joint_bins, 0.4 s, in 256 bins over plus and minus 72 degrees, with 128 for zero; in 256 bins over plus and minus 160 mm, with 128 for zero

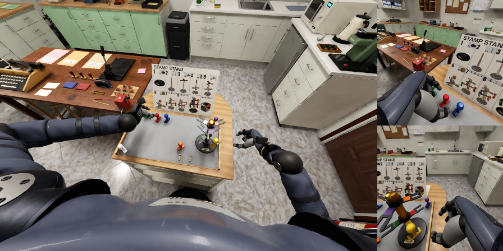R joints -18 33 -5 136 25 -58 57, 411 -180 185, 18 57 -80, 96 -28 1, 26, tips 15 19 124, 15 76 126, 6 44 74, -10 40 66, -21 40 59. L joints 52 66 -89 118 2 -59 148, 529 281 165, 49 -41 -77, -65 -76 0, 26, tips 15 -18 124, 15 -75 126, 6 -44 74, -10 -40 66, -22 -40 59. Torso joints 877. Base. Head 8 57. Camera 119 10 715, 54 8 -84, 14 -99 0

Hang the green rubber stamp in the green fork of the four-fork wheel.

128 128 128 128 128 128 128 69 128 128 128 128 128 128 128 128 128 128 128 128 128 128 128 129 120 129 110 133 119 137 69 128 128 128 128 125 128 128 128 128 128 128 128 128 128 128 129 128 128 128 128 128
